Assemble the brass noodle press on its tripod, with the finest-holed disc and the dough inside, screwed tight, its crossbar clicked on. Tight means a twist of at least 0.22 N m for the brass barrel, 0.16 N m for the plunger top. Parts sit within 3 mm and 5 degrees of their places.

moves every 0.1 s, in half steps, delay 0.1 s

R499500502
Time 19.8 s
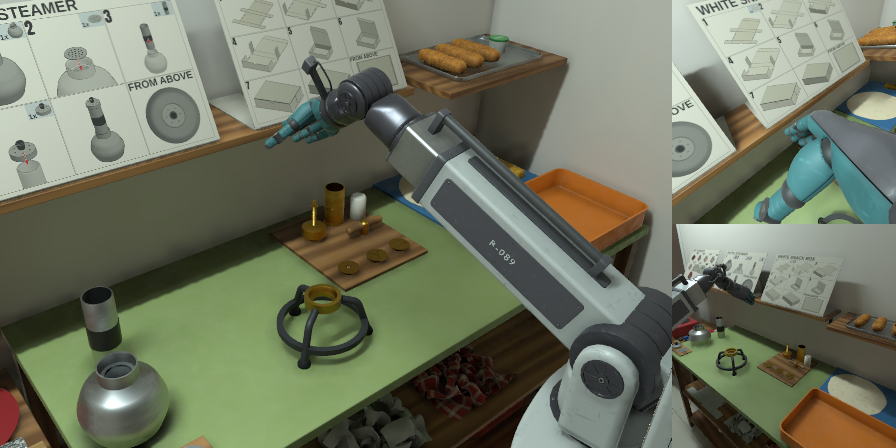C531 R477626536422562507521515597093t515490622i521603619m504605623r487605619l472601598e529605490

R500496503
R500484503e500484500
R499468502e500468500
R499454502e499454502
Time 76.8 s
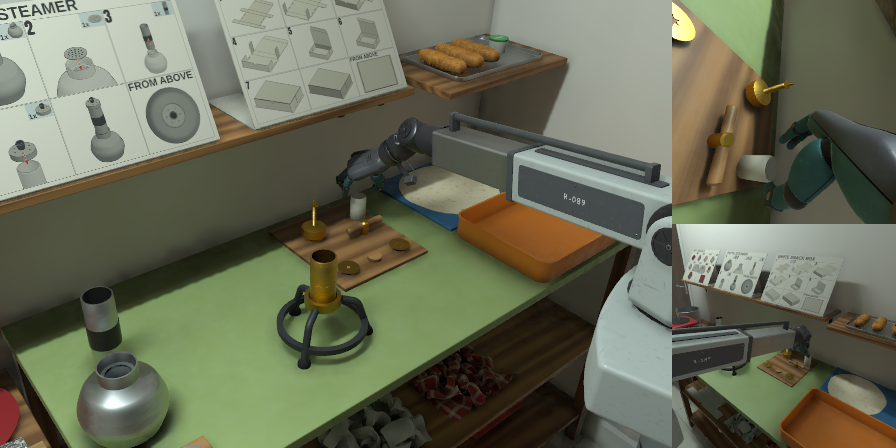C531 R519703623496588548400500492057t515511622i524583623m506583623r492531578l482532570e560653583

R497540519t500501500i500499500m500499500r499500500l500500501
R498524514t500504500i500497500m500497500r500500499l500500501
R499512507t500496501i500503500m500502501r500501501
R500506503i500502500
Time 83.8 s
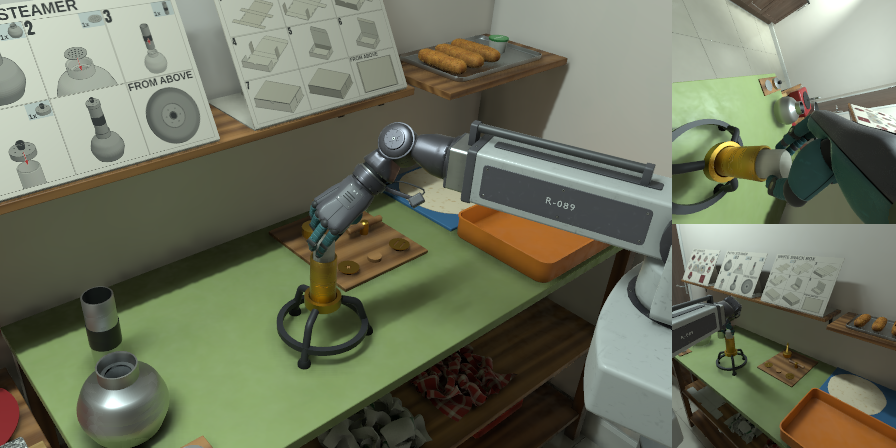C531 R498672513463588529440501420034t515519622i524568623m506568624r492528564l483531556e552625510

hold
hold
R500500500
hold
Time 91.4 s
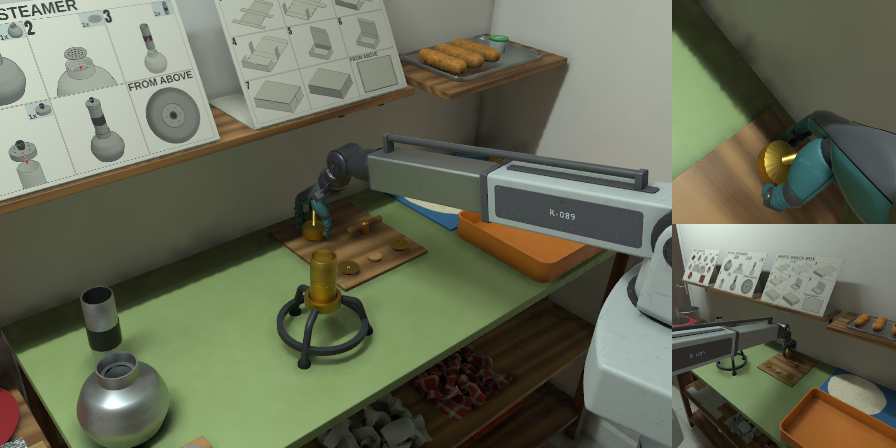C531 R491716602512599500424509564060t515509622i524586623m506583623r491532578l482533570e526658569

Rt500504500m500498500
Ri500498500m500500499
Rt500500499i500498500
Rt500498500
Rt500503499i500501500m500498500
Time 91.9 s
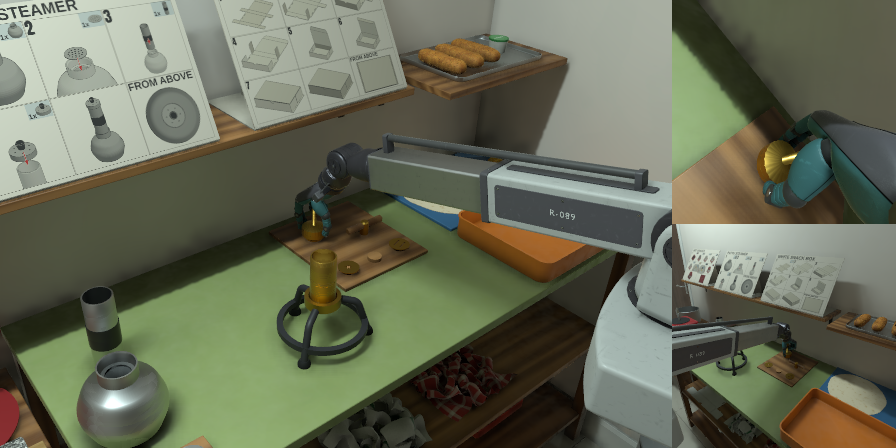C531 R491716602512599500424509564056t515512622i524583623m506582622r491532578l482533570e526658569

Rt501513498i499496500m500494499r500499497l501499498
Rt501523496i499491500m500489499r500499496l501499496
Rt501524495i499489500m499487498r500499496l502499496
R499494502t501524495i499489500m499487498r500499496l502500496
R499484502m500487497r500499496l502500496
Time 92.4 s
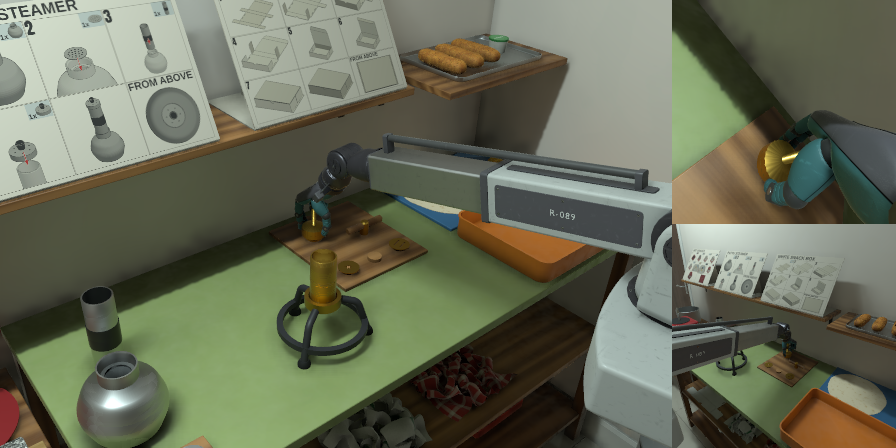C531 R491716602512599500424509564052t515515622i524582623m506581623r492530574l483532565e526658569

R504468480500482500500r500499496l501499496
R511454438500448500500i499488499r500499496l500499496
R515444410500424500500r500499496l500499496
R516438400499416502500r500499496
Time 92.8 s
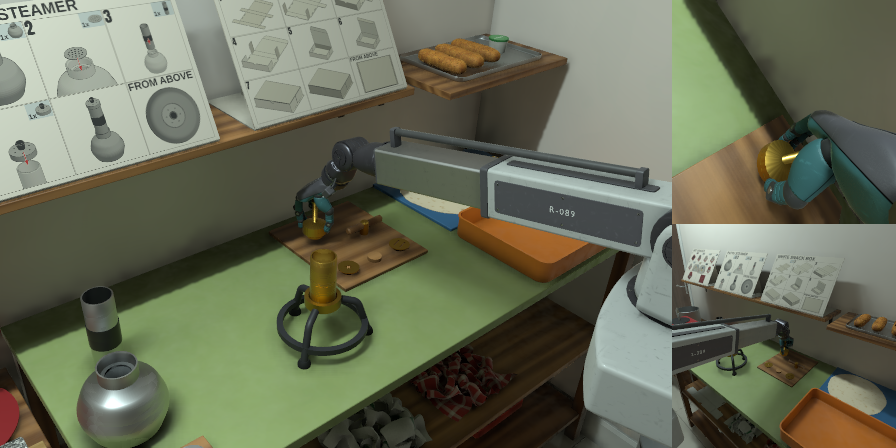C531 R493708591512599504408509537051t515515622i524582623m506580623r492529570l483531560e531651564

R514434398497416500500r500499496l500500498
R514428396497416500500r500500496l500501498
R514422396497414500500
R514418393497412500500
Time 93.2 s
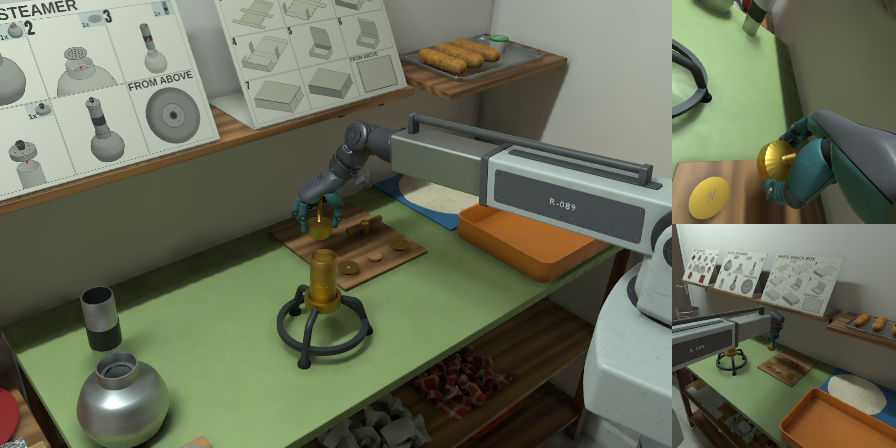C531 R496693570507599510403509478051t515515622i524582623m506580623r492529566l483531557e536639557

R514416393497414497500r500500497
R514414393497414497500
R514418396497414497500
R513424397496416499500
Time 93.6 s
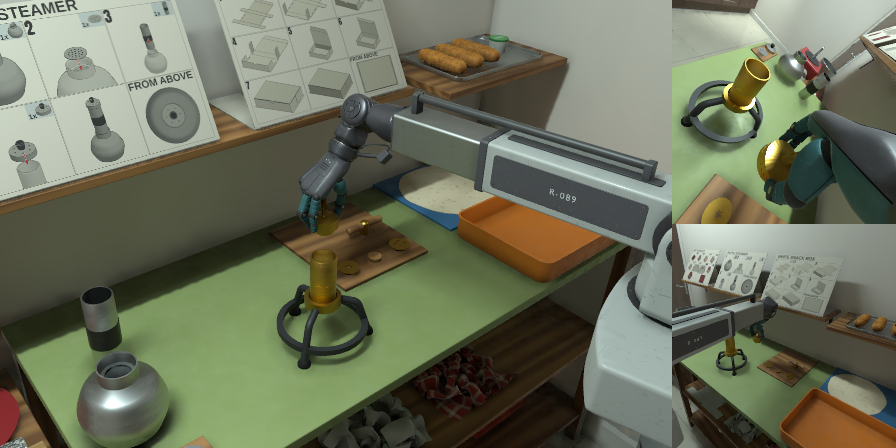C531 R498678550502599513428510431051t515515622i524582623m506580623r492528564l483531556e534627550

R508436399496416499500
R506450402497414497500
R502468406497416497500
R497486415497422497500
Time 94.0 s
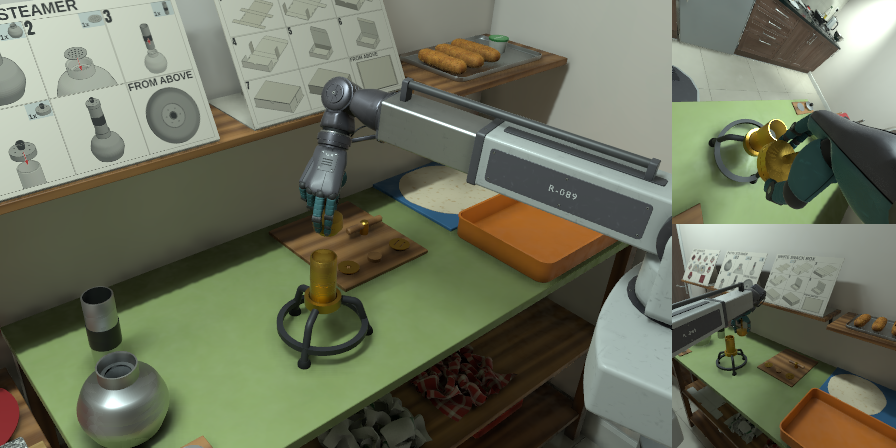C531 R500667530495599511481510402051t515515622i524582623m506580623r492528564l483531556e525616539

R495498427498434499500
R495504448498450499500
R496504465498466499500
R497502482498482499500
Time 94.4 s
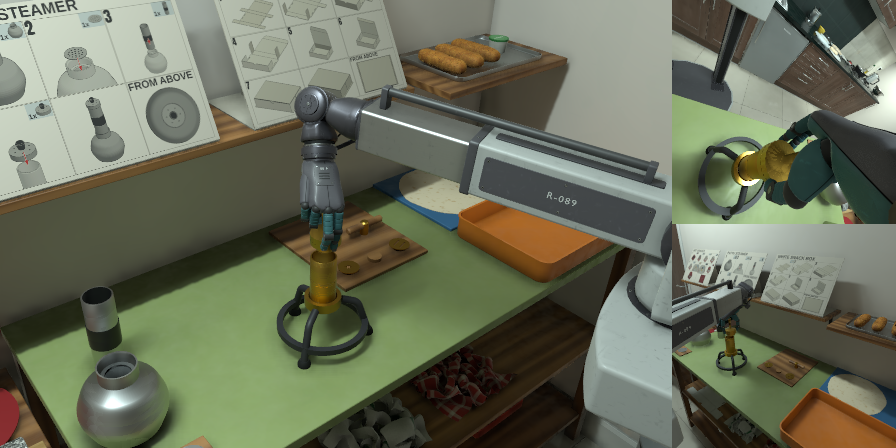C531 R498667515491599508526510404051t515515622i524582623m506580623r492528564l483531556e514616525

R500500494
hold
hold
hold
R502508501496500505500
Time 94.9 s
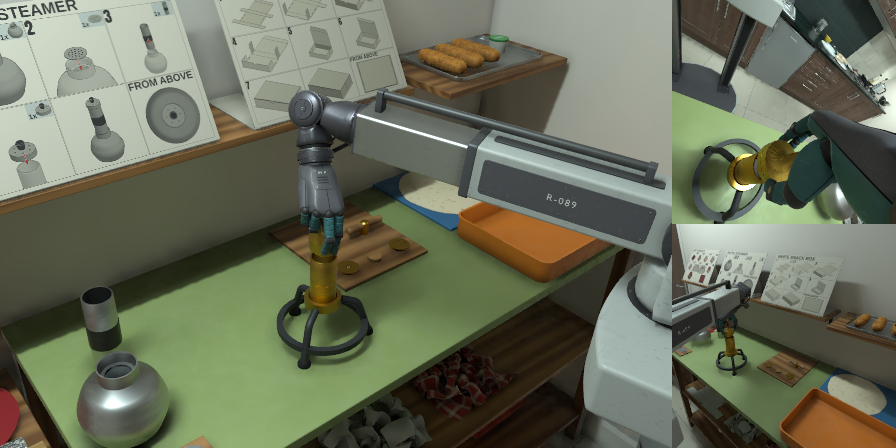C531 R498667514491599507528509405051t515515622i524582623m506580623r492528564l483531556e513616524

R502516501493500508500
R500520503493500508500
R500518503
R502518501
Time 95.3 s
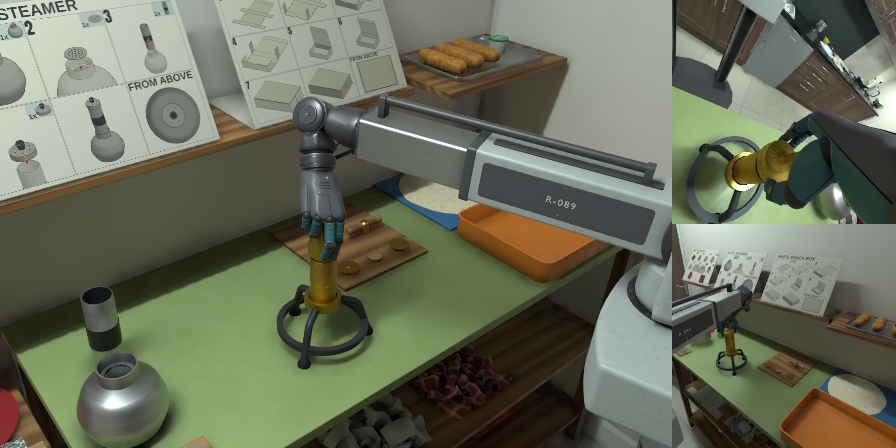C531 R498671514487599503528507404051t515515622i524582623m506580623r492528564l483531556e515619525

R502518501
R502514501
R500510500500508500500
R500504500500546500500
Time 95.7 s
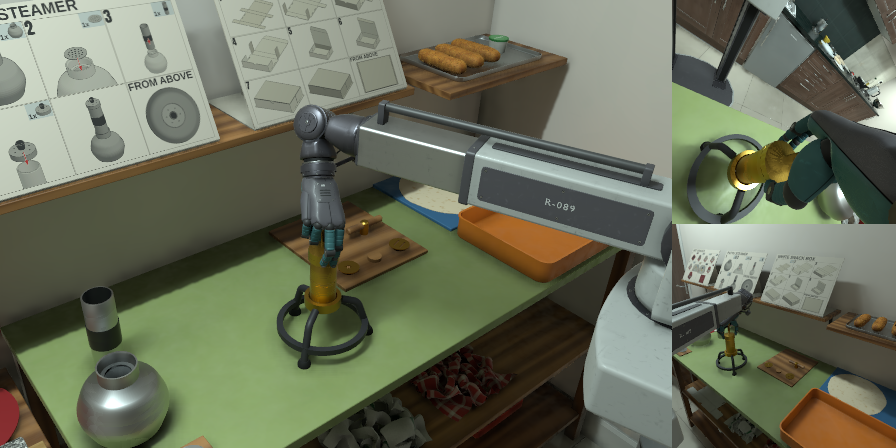C531 R498674514487599503528507404051t515514622i524581623m506580622r492528564l483531556e515623525

R498504499502590501500
R498504499502614501500
R498502499500620500500
R497502500499620502500
